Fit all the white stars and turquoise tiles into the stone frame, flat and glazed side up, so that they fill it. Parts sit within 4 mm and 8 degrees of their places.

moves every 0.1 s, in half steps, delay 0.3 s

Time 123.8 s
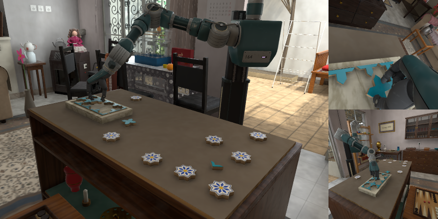C519 R428582522500600500400500495016t515524624i515565625m507545563r490542556l478541551e488492587

R504518501
R504516499
R502510499
R502506501
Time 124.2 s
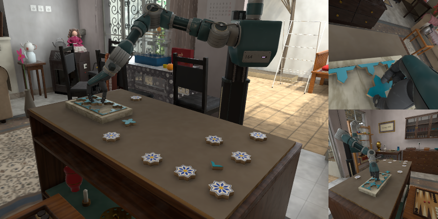C519 R428585522500600500400500495016t515524624i515565625m507545563r490542556l478541551e488493586

hold
hold
hold
R502502501500498500500t500506499i501494499
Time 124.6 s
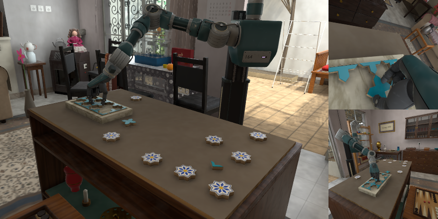C519 R428587522500600500400500495016t515524624i515565625m507545563r490542556l478541551e487494586

Rt500501500i500499500
Rt500499500i500501500
Rt500498500i500501500
Rt500498500i500502500
Rt500497500i500503500
